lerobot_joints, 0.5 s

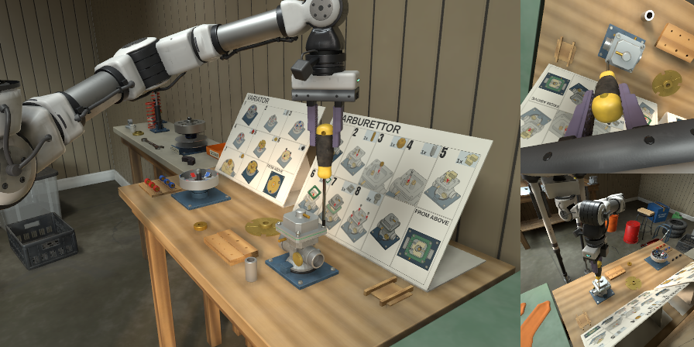R joints -44 106 78 88 75 102 90, 775 -25 276, 1 0 -100, -67 75 -1, 31. Torso joints 646. Base. Camera 341 -644 462, 41 85 -32, 90 -44 -3
{"j1.pos": -43.6, "j2.pos": 105.8, "j3.pos": 77.6, "j4.pos": 88.2, "j5.pos": 74.8, "j6.pos": 101.9, "j7.pos": 90.3, "grip.pos": 28, "t1.pos": 646.1, "forward.pos": 0.0, "left.pos": 0.0, "turn_left.pos": 0.0}

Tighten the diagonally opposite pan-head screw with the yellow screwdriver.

{"j1.pos": -43.2, "j2.pos": 104.8, "j3.pos": 76.5, "j4.pos": 88.2, "j5.pos": 75.9, "j6.pos": 103.3, "j7.pos": 143.4, "grip.pos": 20, "t1.pos": 644.9, "forward.pos": 0.0, "left.pos": 0.0, "turn_left.pos": 0.0}
